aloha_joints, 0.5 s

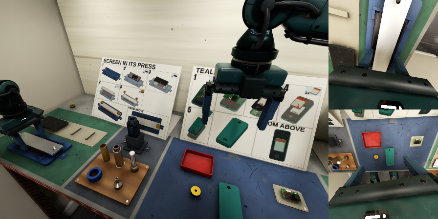R joints 120 29 -92 98 -62 98 -109, 407 -89 227, 0 0 -100, 0 -100 0, 110. L joints 115 76 -123 73 -82 83 74, 433 574 31, 1 0 -100, -98 18 0, 55. Torso joints 266. Base. Camera 118 16 417, 84 15 -52, 18 -98 0
[2.004, 1.327, -2.142, 1.268, -1.429, 1.454, 1.291, 0.50, 2.100, 0.506, -1.612, 1.714, -1.079, 1.715, -1.907, 1.00, 0.266, 0.000, 0.000, 0.000]

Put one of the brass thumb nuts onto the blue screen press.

[2.073, 1.348, -2.099, 1.387, -1.462, 1.548, 1.334, 0.50, 2.100, 0.507, -1.612, 1.714, -1.080, 1.715, -1.908, 1.00, 0.266, 0.000, 0.000, 0.000]
